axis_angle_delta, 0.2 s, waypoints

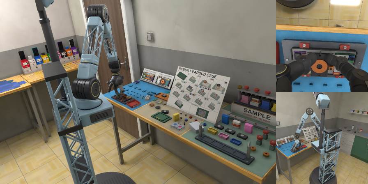R 383 399 61, 0 0 -100, -24 97 0, 18, tips 0 -23 176, 30 118 161, 0 18 178, -30 116 164. Camera -138 -1312 851, 34 85 -41, 90 -42 -12

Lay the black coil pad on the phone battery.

position: 0.0 0.1 -0.3; gripper: 1.4; thumb: 0.0 0.1 0.0; index: 0.0 0.0 0.0; middle: 0.0 -0.3 0.0; ring: 0.0 0.5 -0.5
